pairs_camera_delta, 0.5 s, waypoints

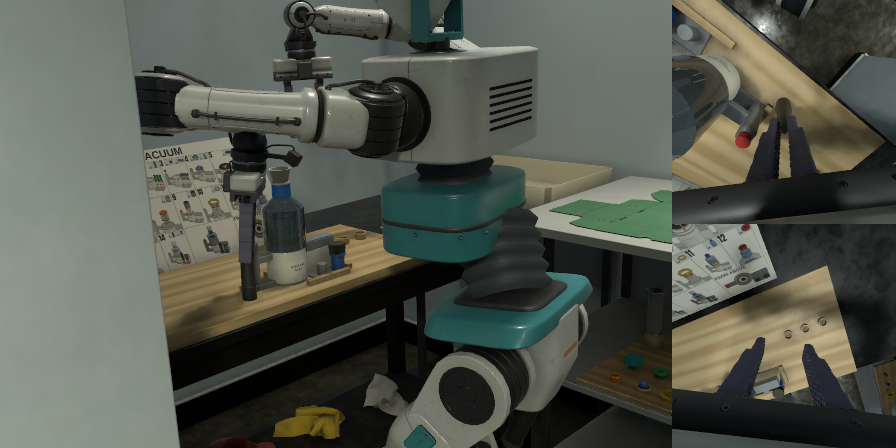R -68 -213 1692, 5 97 25, 98 -10 17, 52. L -170 59 1396, -6 96 26, -5 26 -96, 11. Base. Camera 512, -6 -97 -25

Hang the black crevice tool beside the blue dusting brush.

R: position x=+0 y=+0 z=+0 | L: position x=-3 y=-44 z=-12 grip=-11 | base forward=+0 left=+0 turn_left=+0.0
